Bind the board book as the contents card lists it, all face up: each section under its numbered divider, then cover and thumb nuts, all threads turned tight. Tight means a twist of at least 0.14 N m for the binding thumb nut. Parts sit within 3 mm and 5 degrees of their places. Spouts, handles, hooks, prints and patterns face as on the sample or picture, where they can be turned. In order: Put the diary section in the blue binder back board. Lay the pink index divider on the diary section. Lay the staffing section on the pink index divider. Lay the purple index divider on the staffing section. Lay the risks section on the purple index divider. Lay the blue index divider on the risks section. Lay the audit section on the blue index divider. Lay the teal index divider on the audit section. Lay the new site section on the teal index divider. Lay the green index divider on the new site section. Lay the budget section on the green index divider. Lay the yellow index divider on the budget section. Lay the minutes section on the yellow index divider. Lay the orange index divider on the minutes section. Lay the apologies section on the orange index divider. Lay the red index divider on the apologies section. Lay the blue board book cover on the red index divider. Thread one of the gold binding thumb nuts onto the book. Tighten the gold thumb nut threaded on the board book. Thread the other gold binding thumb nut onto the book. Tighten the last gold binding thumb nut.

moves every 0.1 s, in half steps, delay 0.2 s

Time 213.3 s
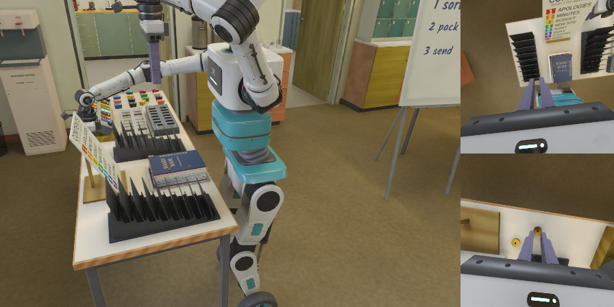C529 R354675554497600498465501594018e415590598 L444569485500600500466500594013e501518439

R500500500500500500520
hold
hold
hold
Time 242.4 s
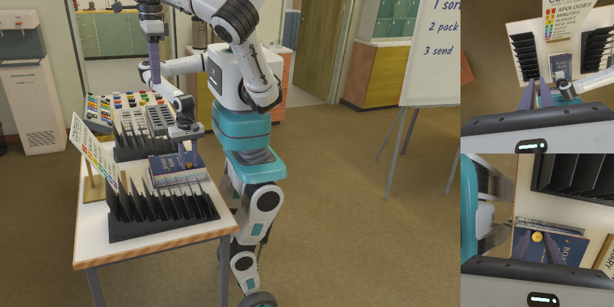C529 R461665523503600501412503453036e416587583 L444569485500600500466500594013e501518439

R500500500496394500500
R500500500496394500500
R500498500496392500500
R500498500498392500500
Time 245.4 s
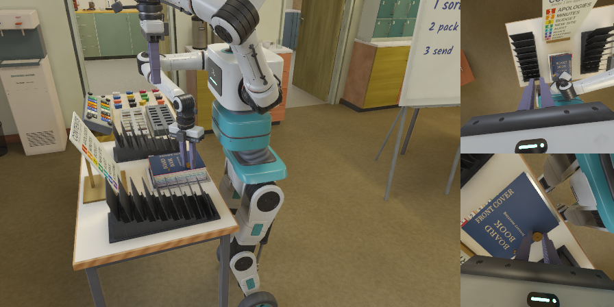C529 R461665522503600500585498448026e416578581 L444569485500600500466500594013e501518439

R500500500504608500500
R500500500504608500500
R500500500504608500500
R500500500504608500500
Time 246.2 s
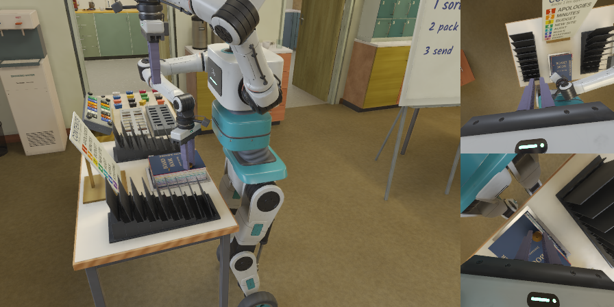C529 R461665522503600500441502419026e416585583 L444569485500600500466500594013e501518439

R500500500504608498500
R500500500504608498500
R500500500504608498500
R500500500504608500500
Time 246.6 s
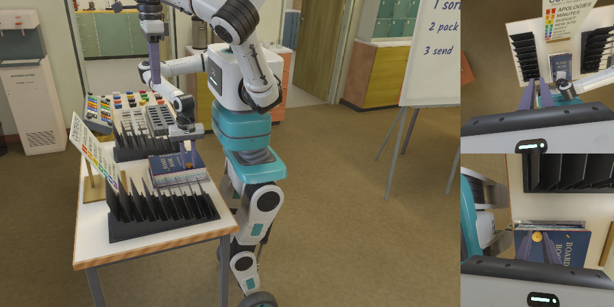C529 R461665522503600500402503479026e416588583 L444569485500600500466500594013e501518439

R500502500504608500500
R500502500504608500500
R500502500504608500500
R500502500504606500500
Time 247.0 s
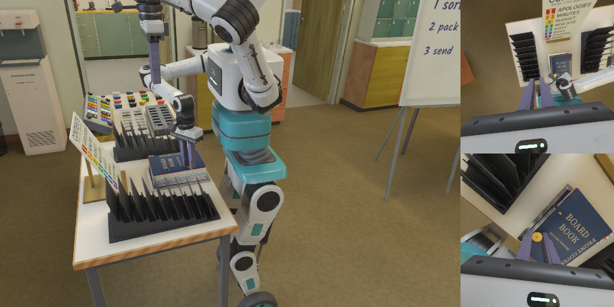C529 R461665522503600500425502566024e417592584 L444569485500600500466500594013e501518439

R500502500506606501500
R500502500506608501500
R500500500506608501500e504518500
R500500502506608501500
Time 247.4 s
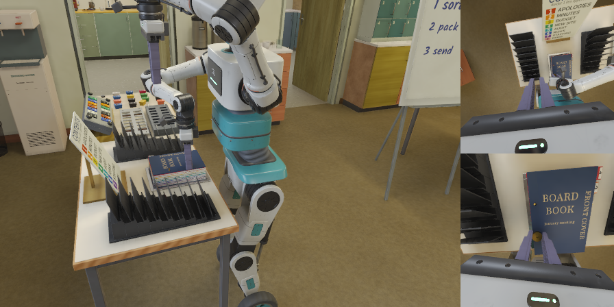C529 R461665522504600500498500600024e418597585 L444569485500600500466500594013e501518439

R500500502504582500500
R500500502504538500500
hold
hold
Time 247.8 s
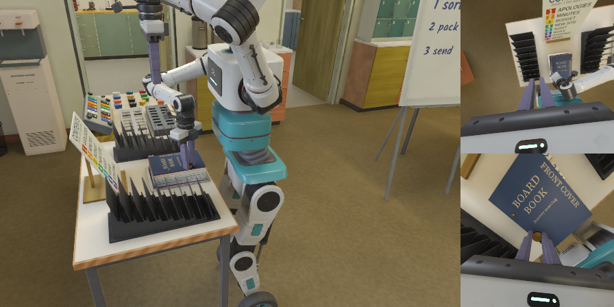C529 R461665522503600500561498579024e419602586 L444569485500600500466500594013e501519439

R500500500502500498512
hold
hold
R500500500500500500500
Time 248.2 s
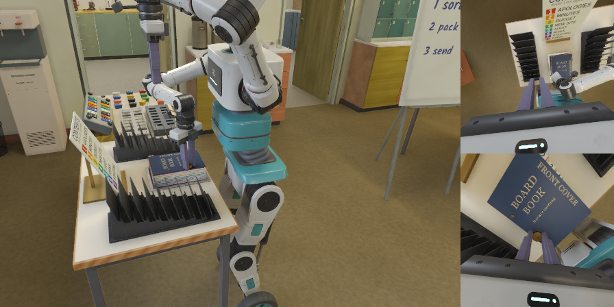C529 R461665522503600500562498578026e419602586 L444569485500600500466500594013e501519439

R500500500500492500500
R500500500498454500500
R500500500498414500500
R502500500496396500500
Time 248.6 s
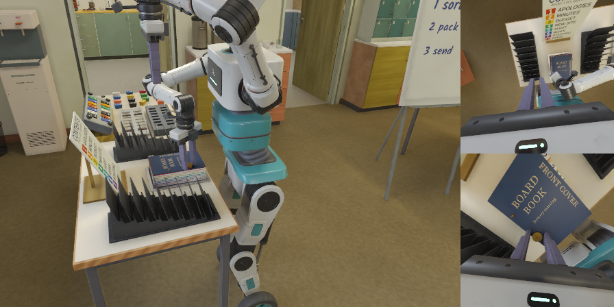C529 R461665523503600501560497580036e419602586 L444569485500600500466500594013e501519439

R502500500496392498500
R500500500496392498500
R498500500496392500500
R500500500496394500500
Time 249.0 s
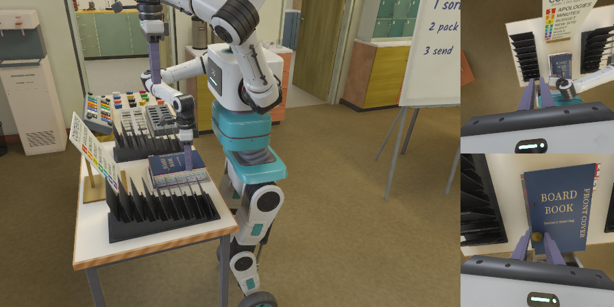C529 R461665523504600501481500598036e418597585 L444569485500600500466500594013e501519439

R500500500496394500500e494474497
R500500500496392500500
R500500500496392500500
R500500500496392498500
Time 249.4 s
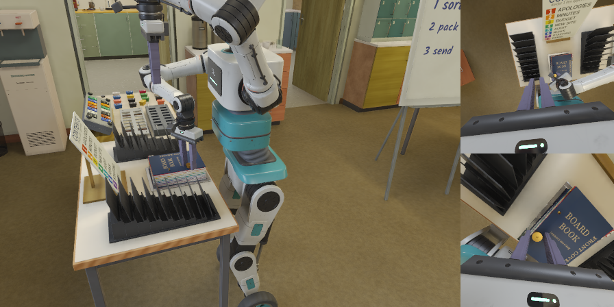C529 R461666523503600501415502552036e417592584 L444569485500600500466500594013e501519439

R500500500496392498500
R500500500496394500500
R500500500496394500500
R500500500496392500500
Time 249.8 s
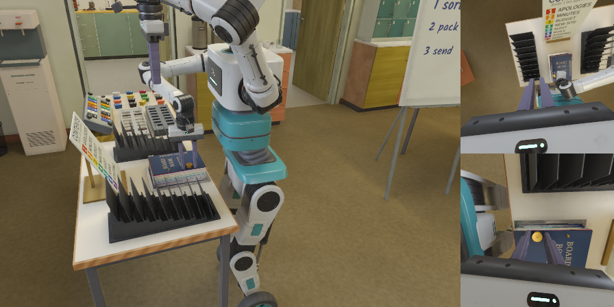C529 R461666522504600501402504482036e416588583 L444569485500600500466500594013e501519439

R500500500496392500500
R500500500496392500500
R500500500496392500500
R500498500498394500500
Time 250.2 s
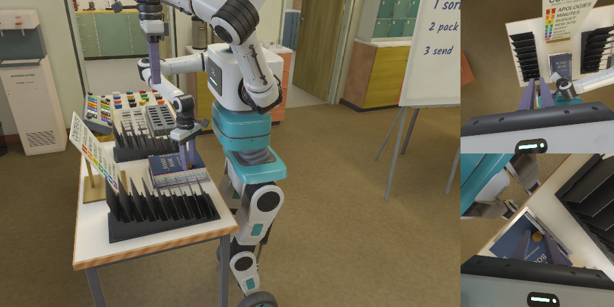C529 R461666523503600500446502416036e416585582 L444569485500600500466500594013e501519439

R502498500498394500500
R500500500496392498500
R498500500496392498500
R498500500496392500500e500484496
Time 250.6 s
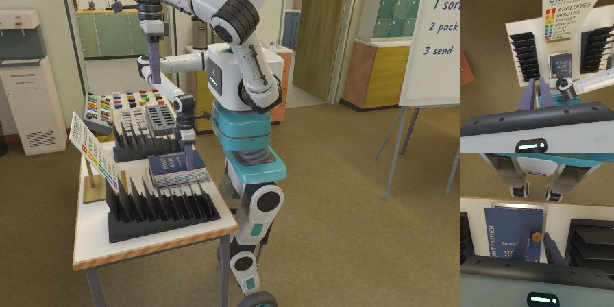C529 R462665522503600501526500403036e416582581 L444569485500600500466500594013e501519439

R502500500496392500500
R502500500496394500500
R500500500496394500500
R498500500496392500500
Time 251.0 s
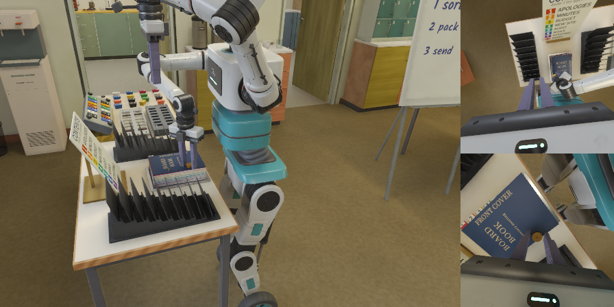C529 R462665523504600501593497463036e416579581 L444569485500600500466500594013e501518439

R500500500496400500500
R500500500498438500500
hold
hold
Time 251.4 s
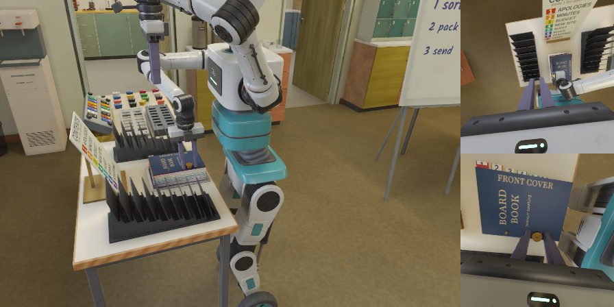C529 R461665523504600500595496532036e416577581 L444569485500600500466500594013e501518439

R500500500500500500500
hold
hold
R500500500500500500464
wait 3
